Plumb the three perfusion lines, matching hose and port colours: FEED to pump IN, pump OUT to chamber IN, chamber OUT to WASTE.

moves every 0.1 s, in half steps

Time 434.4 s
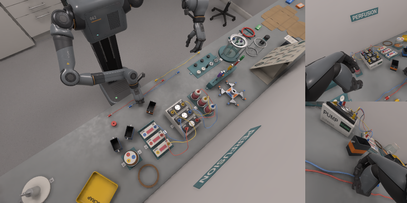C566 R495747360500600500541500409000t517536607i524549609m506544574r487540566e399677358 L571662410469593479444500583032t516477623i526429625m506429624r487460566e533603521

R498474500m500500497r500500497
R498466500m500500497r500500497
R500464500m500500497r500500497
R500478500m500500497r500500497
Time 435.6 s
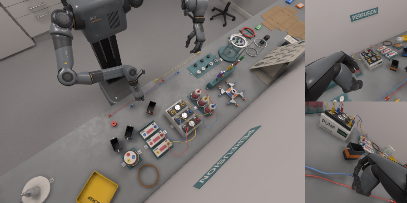C566 R495737360500600500541500409000t517536608i524549609m506544565r487542558e398674357 L570663409469593479444500583032t516477623i526429625m506429624r487460566e534604520

R500462500e501480488 L491516485500500498500
R500448500 L491520481
R500434500 L487522475
R502424498 L486526473502500498500
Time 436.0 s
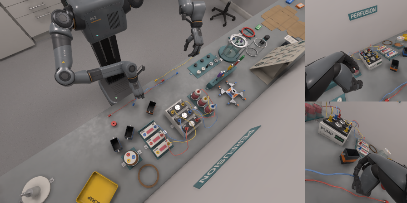C566 R495726360500600500541500409000t517536608i524549609m506544565r487542558e398669354 L568667405470593479444500583032t516477623i526429625m506429624r487460566e538608519

R502414498e503464486 L486528473
R502406500e505458484 L488528471
R502400500e507460486 L486528471500500498500
R500398500e509460489 L484526473
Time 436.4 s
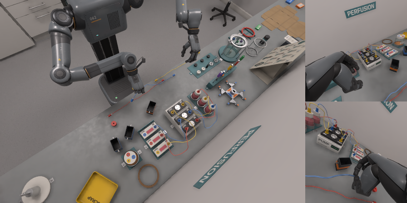C566 R496706360500600500541500409000t517536608i524549609m506544565r487542558e399661351 L565673399471594480444500583032t516477623i526429625m506429624r487460566e544619517

R500396500e511458489 L484526473500500498500
R500394500e515460491 L482526473
R502394498e518458493 L482526473500500498500
R502394500e515438491 L481526475
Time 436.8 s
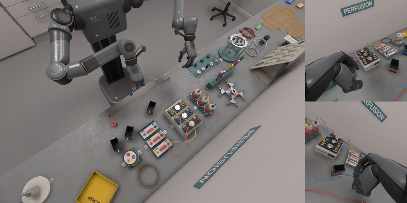C566 R496682359500600500541500409000t517536608i524549609m506544565r487542558e402652349 L561679393472594481444500583032t516477623i526429625m506429624r487460566e549631513

R502394500e509408490 L479526477500500498500
R500394498e500398494 L475526478
R498396494e494400500 L473524480502500498500
R499398490e494406508 L471524482
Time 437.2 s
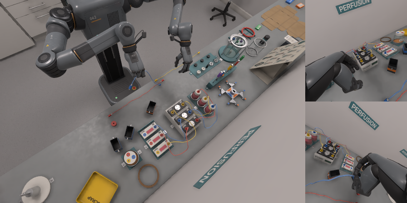C566 R496659359500600500541500409000t517536608i524549609m506544565r487542558e402631348 L556685388473594482444500583032t516477623i526429625m506429624r487460566e551639509

R497400482500502500500i500495497e491422510 L471524486
R493404476500504500500e489428513 L469524488500500498500
R492406469500504500500e485434515 L468524492
R490406463500504500500e493448516 L466520494
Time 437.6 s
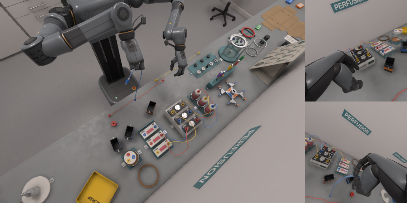C566 R495638353500600500539500408000t517536608i524549609m506544565r487542558e400614351 L550690385474595482444500583032t516477623i526429625m506429624r487460566e552645506

R490412461500506500500e497460514 L470518496
R490416459500506498500e495452518 L476516497
R490424461500506498500e495454518 L480514497
R490434465498506500500e503468514 L482512499500500498500
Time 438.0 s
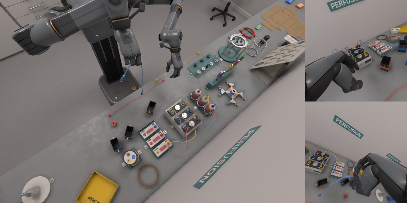C566 R493619344500600500535500406000t517536608i524549609m506544565r487542558e399604354 L544694385474595482444500583032t516477623i526429625m506429624r487460566e552648505

R494448474498504500500 L490506499
R495460480500502500500 L494504500
R497472486500502500500
R499484490
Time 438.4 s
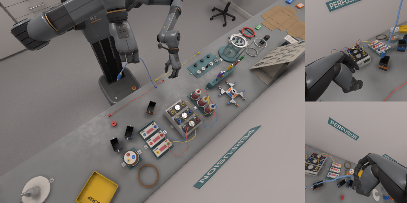C566 R492610339500600500533500406000t517536608i524549609m506544565r487542558e401601356 L542695385475595482444501583032t516477623i526429625m506429624r487460566e552650505

R498492496 L500498500
hold
hold
hold
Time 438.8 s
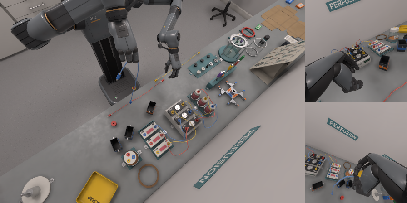C566 R492609339500600500533500406000t517536608i524549609m506544565r487542558e401601356 L542695385475595482444501583032t516477623i526429625m506429624r487460566e552650505

hold
hold
hold
hold
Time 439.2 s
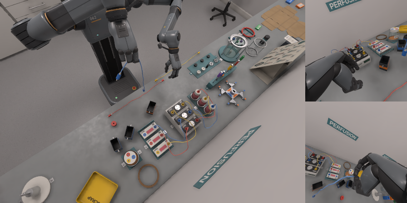C566 R492609339500600500533500406000t517536608i524549609m506544565r487542558e401601356 L543695385475595482444501583032t516477623i526429625m506429624r487460566e552650505

R500500500 B503500498
B514500493
B529500485
B542499477
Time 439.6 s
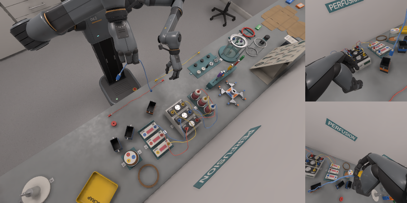C566 R492608335501600499531499405000t517536608i524549609m506544565r487542558e403601352 L544694379475595482445502583032t516477623i526429625m506429624r487460566e556650498

L505508486 B549499472
R501506486 B549499474
B541499479
L496494508500500500500 B528499485
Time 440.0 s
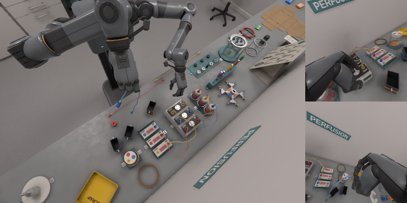C566 R494610308500600500524500403000t517536608i524549609m506544565r487542558e404601336 L549696350473595485452500587032t516477623i526429625m506429624r487460566e569650470

R495492518 L495492514 B512499494
L497494512
hold
hold
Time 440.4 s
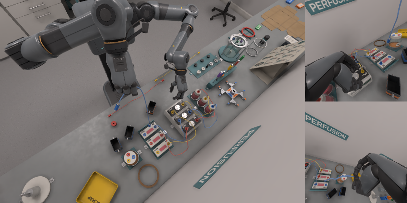C566 R493608308500600499523499403000t517536608i524549609m506544565r487542558e405601334 L548695348473595485453500588032t516477623i526429625m506429624r487460566e571650466

R502502494
hold
hold
hold
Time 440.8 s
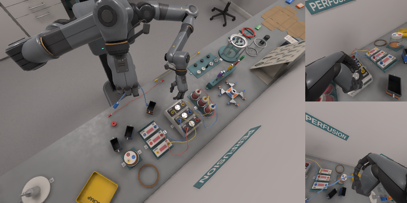C566 R494609307500600500523500403000t517536608i524549609m506544565r487542558e405601334 L549695347473595485452500588032t516477623i526429625m506429624r487460566e571650466

hold
hold
B500500500
hold
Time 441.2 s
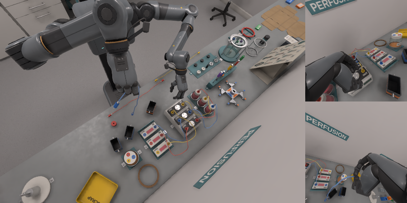C566 R494609307500600500523500403000t517536608i524549609m506544565r487542558e405601334 L549695348473595485452500588032t516477623i526429625m506429624r487460566e571650466

hold
L490500497
L481504491
L465510480
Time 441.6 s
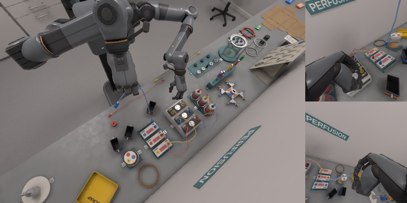C566 R494609308500600500523499403000t517536608i524549609m506544565r487542558e405601334 L547696347473595485452500588032t516477623i526429625m506429624r487460566e571651465

L450512471
L436514464
L428516460
L430516462
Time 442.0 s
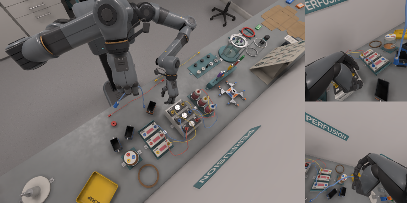C566 R494609307500600500523500403000t517536608i524549609m506544565r487542558e405601334 L534699339473595485452500588032t516477623i526429625m506429624r487460566e569662453

L442514468
L459510480
L477506489
L490502495
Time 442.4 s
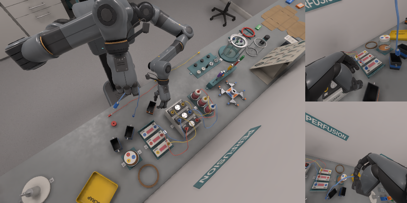C566 R494609307500600500523500403000t517536608i524549609m506544565r487542558e405601334 L524701334473595485452500588032t516477623i526429625m506429624r487460566e567668444

hold
hold
hold
hold
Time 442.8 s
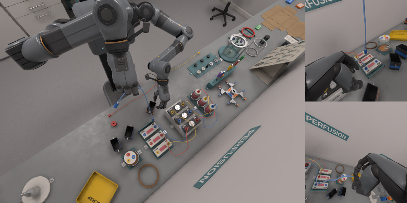C566 R494609307500600500523500403000t517536608i524549609m506544565r487542558e405601334 L524701334473595485452500588032t516477623i526429625m506429624r487460566e567669444

L498500500
hold
hold
hold
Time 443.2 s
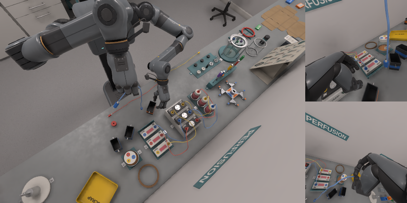C566 R494609307500600500523500403000t517536608i524549609m506544565r487542558e405601334 L524701334473595485452500588032t516477623i526429625m506429624r487460566e566669444

hold
hold
hold
hold
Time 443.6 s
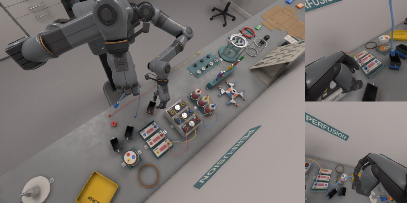C566 R494609307500600500523500403000t517536608i524549609m506544565r487542558e405601334 L524701334473595485452500588032t516477623i526429625m506429624r487460566e566669444

hold
hold
hold
hold
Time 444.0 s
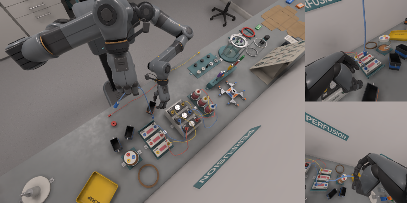C566 R494609307500600500523500403000t517536608i524549609m506544565r487542558e405601334 L524701334473595485452500588032t516477623i526429625m506429624r487460566e566669444

hold
hold
hold
hold
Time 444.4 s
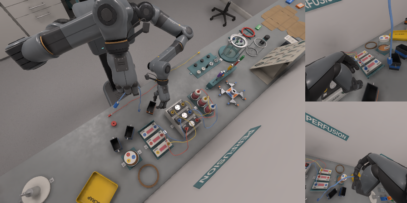C566 R494609307500600500523500403000t517536608i524549609m506544565r487542558e405601334 L524701334473595485452500588032t516477623i526429625m506429624r487460566e566669444

hold
hold
hold
hold
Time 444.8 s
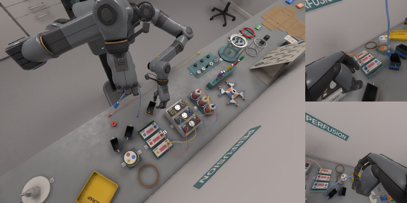C566 R494609307500600500523500403000t517536608i524549609m506544565r487542558e405601334 L524701334473595485452500588032t516477623i526429625m506429624r487460566e566669444

hold
hold
hold
hold
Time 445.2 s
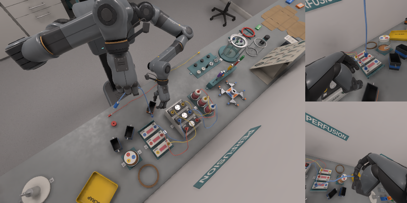C566 R494609307500600500523500403000t517536608i524549609m506544565r487542558e405601334 L524701334473595485452500588032t516477623i526429625m506429624r487460566e566669444

hold
hold
hold
hold
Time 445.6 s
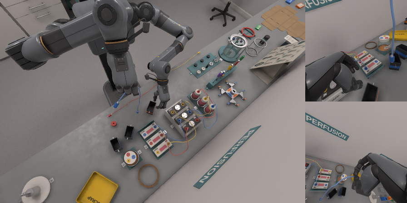C566 R494609307500600500523500403000t517536608i524549609m506544565r487542558e405601334 L524701334473595485452500588032t516477623i526429625m506429624r487460566e566669444

hold
hold
hold
hold
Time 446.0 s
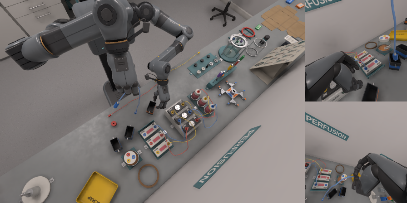C566 R494609307500600500523500403000t517536608i524549609m506544565r487542558e405601334 L524701334473595485452500588032t516477623i526429625m506429624r487460566e566669444

hold
hold
hold
hold
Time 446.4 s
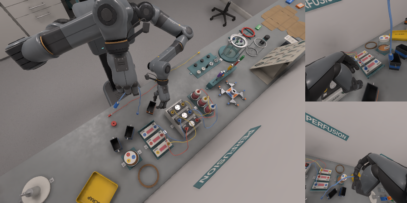C566 R494609307500600500523500403000t517536608i524549609m506544565r487542558e405601334 L524701334473595485452500588032t516477623i526429625m506429624r487460566e566669444

hold
hold
hold
hold
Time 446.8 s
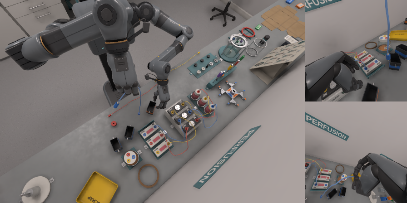C566 R494609307500600500523500403000t517536608i524549609m506544565r487542558e405601334 L524701334473595485452500588032t516477623i526429625m506429624r487460566e566669444

hold
hold
hold
hold
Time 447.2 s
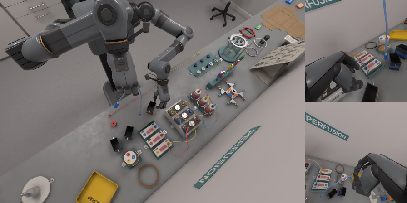C566 R494609307500600500523500403000t517536608i524549609m506544565r487542558e405601334 L524701334473595485452500588032t516477623i526429625m506429624r487460566e566669444

hold
hold
hold
hold
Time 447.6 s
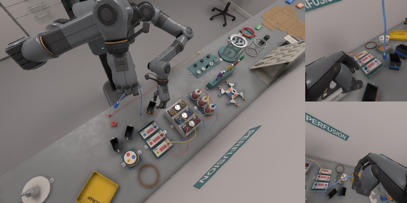C566 R494609307500600500523500403000t517536608i524549609m506544565r487542558e405601334 L524701334473595485452500588032t516477623i526429625m506429624r487460566e566669444

hold
hold
hold
hold
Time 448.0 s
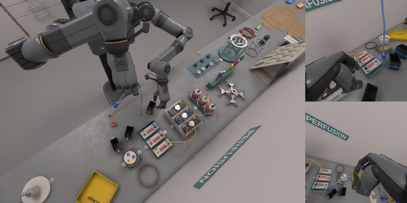C566 R494609307500600500523500403000t517536608i524549609m506544565r487542558e405601334 L524701334473595485452500588032t516477623i526429625m506429624r487460566e566669444

hold
hold
hold
hold
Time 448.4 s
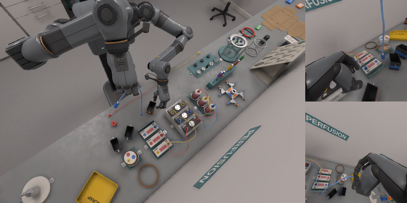C566 R494609307500600500523500403000t517536608i524549609m506544565r487542558e405601334 L524701334473595485452500588032t516477623i526429625m506429624r487460566e566669444

hold
hold
hold
hold
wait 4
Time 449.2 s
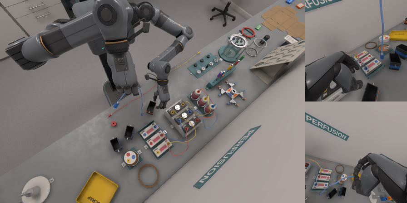C566 R494609307500600500523500403000t517536608i524549609m506544565r487542558e405601334 L524701334473595485452500588032t516477623i526429625m506429624r487460566e566669444

L491498489498504502500e500496492
L479498477496506504500
L464496460496510508500
L453496445493516512500
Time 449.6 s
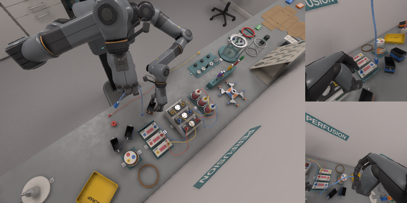C566 R494609308500600500523499403000t517536608i524549609m506544565r487542558e405601334 L518701327468593484458501591032t516477623i526429625m506429624r487460566e565670439

L447496443491516511500
L449496451493512510500
L456494465496508506500
L463494480
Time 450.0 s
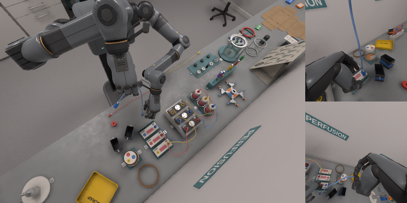C566 R494609307500600500523500403000t517536608i524549609m506544565r487542558e405601334 L507700318461591484466502594032t516477623i526429625m506429624r487460566e561673429

L473496488
L482498495
L492500498
hold
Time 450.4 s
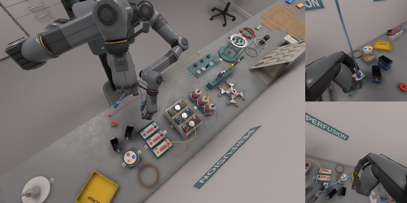C566 R494609307500600500523500403000t517536608i524549609m506544565r487542558e405601334 L503700316461591484466502594032t516477623i526429625m506429624r487460566e559674426

hold
hold
L502500498t501496500i500505500m500504500
hold
L500500498i500505500m500504500
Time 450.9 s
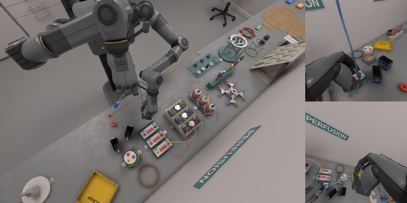C566 R494609307500600500523500403000t517536608i524549609m506544565r487542558e405601334 L504700316461591484466502594025t517474623i525433625m506432624r487460566e559674426

L500500498502500500500t500497500i500505500m500504500
Li500505500m500504500
Lt500497500i500505500m500504500
Lt500497500i500505500m500504500
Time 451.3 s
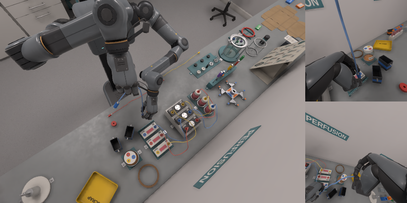C566 R494609307500600500523500403000t517536608i524549609m506544565r487542558e405601334 L504700316461591484466501594018t517472623i525438625m506437624r487460566e559674425

Lt500497500i500505500m500504500
Lt500497500i500505500m500504500
Lt500497500i499505500m500504500
Lt500497500i499505500m500504500
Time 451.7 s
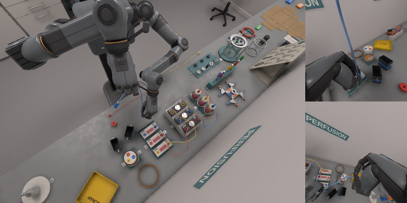C566 R494609307500600500523500403000t517536608i524549609m506544565r487542558e405601334 L504700316461591484466501594010t517469623i524443625m506442624r487460566e559674425

Lt500501500i500501499m500505500
Li500500499m500505500
Lm500505500
Lt501490497i500506498m500503498
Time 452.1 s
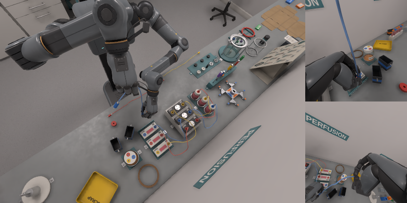C566 R494609307500600500523500403000t517536608i524549609m506544565r487542558e405601334 L504700316461591484466501594008t517470623i524443624m506447624r487460566e559674425

Lt503470489i499516494m500511493r500500498
Lt506455476i498524488m500518487r500500497
Lt508455473i498528485m500517488
Li497532483m500514491r500500497
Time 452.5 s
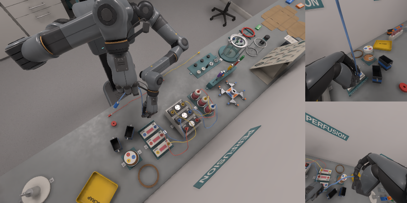C566 R494609307500600500523500403000t517536608i524549609m506544565r487542558e405601334 L504700316461591484466501594000t514461621i524442625m506454619r487460564e559674425

Li497533482r500500497
Li497535482m500515491
Lt511458474m500515490r500500497
Li497536481m500516490
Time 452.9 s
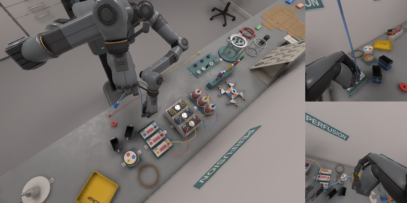C566 R494609307500600500523500403000t517536608i524549609m506544565r487542558e405601334 L504700316461591484466501594000t514462621i524443626m506456620r487460560e559674425

hold
Lt511456473i497537480m500516489r500499498
R500506500500500498500 L502492502e506492500
R498514500502500494500 L504480502500498500500e508486498
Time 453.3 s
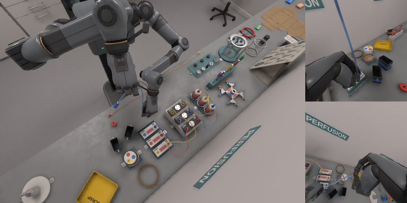C566 R494610307501600500523500403000t517536608i524549609m506544565r487542558e405601334 L504698316461591484465501594000t514462622i524444626m506457620r487459558e559673425

R498528498505500490500 L508460500t512455471i497538479m500516488r500499499e510480497
R498544496507500484500 L510440501500498500500e510472493
R496558496509500479500 L512422503502496500500
R496568496512500475500 L516408503
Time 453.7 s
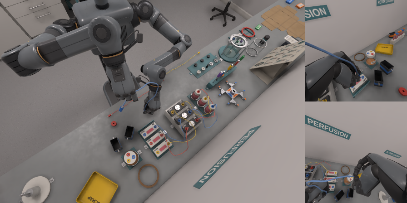C566 R494620307515599506523502403000t517536608i524549609m506544565r487542558e397607331 L507684317461591484463501593000t515462622i524444627m506457620r487458557e562667424

R496572496512500473500 L518402503502496500500
R496572496512502473500 L518400503
R496574496512502475500 L520402503500496500500
R496574494512500475500 L520402503502496500500e507448482
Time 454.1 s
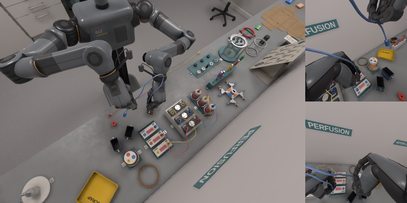C566 R494637306535593514523506403000t517536608i524549609m506544565r487542558e385618330 L511662317461591483460500592000t515462622i524444627m506457620r487458557e564658420

R498576494512500475500e447540509 L516402503502496500500e505444482
R498578496509500477500e451534511 L514400501502496500500i497539478r500499499
R498580496509500483500e463538508 L512400501502496500500
R498580496509498487500e472540506 L508400498500496500500
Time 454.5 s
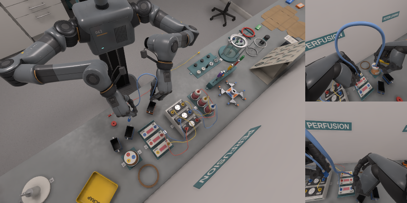C566 R494654306549585521524510403000t517536608i524549609m506544565r487542558e375627332 L514640318461591483458499591000t515462622i524444627m506457620r486457556e564646416

R500582494507498490500e480536505 L504400496500496500500
R500584494506500494500 L502398494502496500500
R500584496506498494500 L502398494502496500500
R500586496506498496500 L502400496500496500500t513455472m500516489
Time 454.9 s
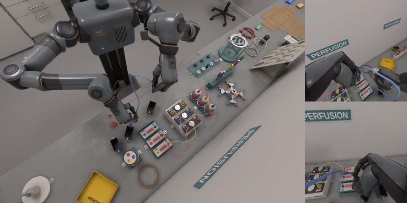C566 R494672305553581526526514404000t517536608i524549609m506544565r487542558e372635333 L514618317462591483455498589000t515462622i524444627m506457620r486457556e560633409

R500576496506500496500 L502410496500496500500
R500564496504500496500 L502420496500496500500
R500546498502498498500 L502440498500496500500
R500528498502498498500 L502460500
